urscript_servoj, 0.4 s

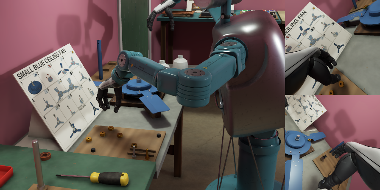R joints 150 67 -88 129 98 -85 51, 468 -230 272, 0 0 -100, 97 26 0, 86, tips 15 -4 124, 21 97 125, 4 98 125. L joints 102 78 -79 121 75 -59 25, 554 309 84, 0 0 -100, -93 36 -1, 28, tips 15 -26 124, 24 -68 125, 6 -69 125. Torso joints 95. Base. Camera 146 1512 616, 22 -91 -36, -97 -23 -2
servoj([2.6189, 1.1644, -1.5317, 2.2569, 1.7173, -1.4858, 0.8819]) # right
rq_move(26) # right
set_thumb([0.015, -0.004, 0.124]) # right
set_index([0.021, 0.097, 0.125]) # right
set_middle([0.004, 0.098, 0.125]) # right
servoj([1.7859, 1.3546, -1.3775, 2.1040, 1.3070, -1.0298, 0.4448]) # left
rq_move(181) # left
set_thumb([0.015, -0.026, 0.124]) # left
set_index([0.024, -0.068, 0.125]) # left
set_middle([0.006, -0.069, 0.125]) # left
set_torso([0.095])
set_base([0.000, 0.000, 0.0000])

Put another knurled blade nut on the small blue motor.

servoj([2.6197, 1.1637, -1.5316, 2.2575, 1.7171, -1.4868, 0.8828]) # right
rq_move(24) # right
set_thumb([0.015, -0.005, 0.124]) # right
set_index([0.021, 0.096, 0.125]) # right
servoj([1.7150, 1.4190, -1.4058, 2.1272, 1.1612, -0.9932, 0.6118]) # left
rq_move(180) # left
set_index([0.024, -0.067, 0.125]) # left
set_base([0.000, 0.000, 0.0002])
